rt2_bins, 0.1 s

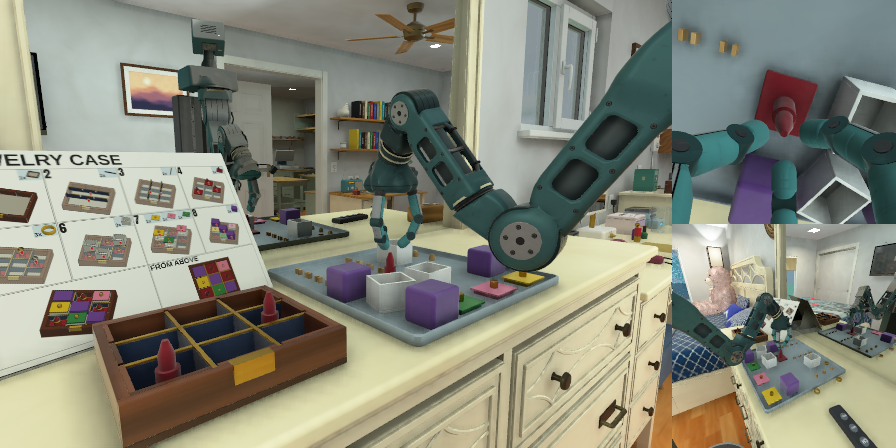R 498 78 93, 0 -1 -100, -97 22 -1, 26, tips 0 -21 152, 18 11 153, -19 11 152. Base. Camera -12 586 238, 79 -59 -15, -60 -80 -2

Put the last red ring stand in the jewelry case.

0 128 128 120 128 128 128 210 128 128 128 128 128 128 128 128 128 128 128 128
